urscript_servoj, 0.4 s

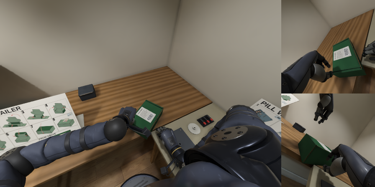R joints 25 64 -112 124 -72 -94 123, 312 -260 52, 69 -4 -72, 72 -5 70, 7, tips 15 31 124, 16 63 126, 7 43 74, -10 40 66, -21 39 60. L joints 61 10 -87 119 20 -82 62, 395 -132 173, 17 -8 -98, -74 64 -18, 4, tips 15 -33 125, 16 -60 125, 7 -44 74, -10 -40 66, -21 -39 60. Torso joints 731. Base. Head -28 45. Camera 122 -38 664, 62 -33 -71, -47 -88 0
servoj([0.4301, 1.1120, -1.9632, 2.1699, -1.2516, -1.6481, 2.1514]) # right
rq_move(236) # right
set_thumb([0.015, 0.031, 0.124]) # right
set_index([0.016, 0.063, 0.126]) # right
set_middle([0.007, 0.043, 0.074]) # right
set_ring([-0.010, 0.040, 0.066]) # right
set_little([-0.021, 0.039, 0.060]) # right
servoj([1.0654, 0.1701, -1.5110, 2.0727, 0.3567, -1.4370, 1.0851]) # left
rq_move(244) # left
set_thumb([0.015, -0.033, 0.125]) # left
set_index([0.016, -0.060, 0.125]) # left
set_middle([0.007, -0.044, 0.074]) # left
set_ring([-0.010, -0.040, 0.066]) # left
set_little([-0.021, -0.039, 0.060]) # left
set_torso([0.731])
set_base([0.000, 0.000, 0.0000])
set_head([-0.4876, 0.7869])

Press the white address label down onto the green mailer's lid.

servoj([0.4582, 1.1191, -1.9382, 2.1814, -1.2163, -1.6140, 2.1392]) # right
set_thumb([0.015, 0.030, 0.124]) # right
set_index([0.015, 0.064, 0.126]) # right
set_middle([0.007, 0.044, 0.074]) # right
set_ring([-0.010, 0.041, 0.066]) # right
set_little([-0.021, 0.039, 0.059]) # right
servoj([1.0651, 0.1706, -1.5109, 2.0717, 0.3570, -1.4358, 1.0846]) # left
rq_move(245) # left
set_index([0.016, -0.061, 0.125]) # left
set_middle([0.006, -0.044, 0.074]) # left
set_base([0.000, 0.000, -0.0003])
